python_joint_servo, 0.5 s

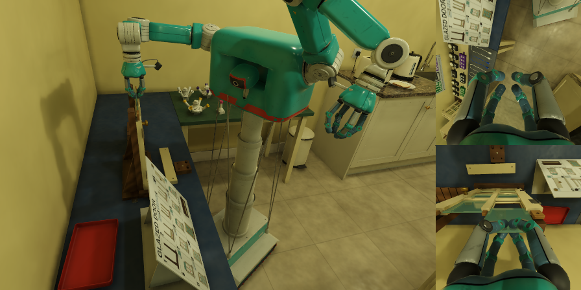R joints 80 56 -63 98 94 -96 43, 473 -225 1192, 1 1 -100, 96 26 1, 5, tips 0 -10 123, 9 0 123, 0 9 123, -9 0 123. L joints 141 16 117 134 -112 -73 -75, 274 442 1261, 30 -15 -94, -81 -56 -16, 19, tips 0 16 123, 17 0 123, 0 -16 123, -17 0 123. Torso joints 612. Base. Camera 940 606 1585, -63 -55 -55, -69 72 7
right.servo_j([1.402, 0.982, -1.102, 1.711, 1.649, -1.681, 0.757])
right.gripper.move(0.005)
right.move_thumb(0.000, -0.010, 0.123)
right.move_index(0.009, 0.000, 0.123)
right.move_middle(0.000, 0.009, 0.123)
right.move_ring(-0.009, 0.000, 0.123)
left.servo_j([2.463, 0.272, 2.047, 2.347, -1.958, -1.267, -1.314])
left.gripper.move(0.019)
left.move_thumb(0.000, 0.016, 0.123)
left.move_index(0.017, 0.000, 0.123)
left.move_middle(0.000, -0.016, 0.123)
left.move_ring(-0.017, 0.000, 0.123)
torso.move(0.612)
base.move(0.000, 0.000, 0.000)

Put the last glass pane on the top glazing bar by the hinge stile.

right.servo_j([1.298, 0.958, -1.145, 1.731, 1.550, -1.588, 0.760])
right.gripper.move(0.000)
right.move_thumb(0.000, -0.005, 0.120)
right.move_index(0.001, 0.000, 0.118)
right.move_middle(0.001, 0.000, 0.119)
right.move_ring(-0.002, 0.000, 0.119)
left.move_index(0.018, 0.000, 0.123)
left.move_middle(0.000, -0.017, 0.123)
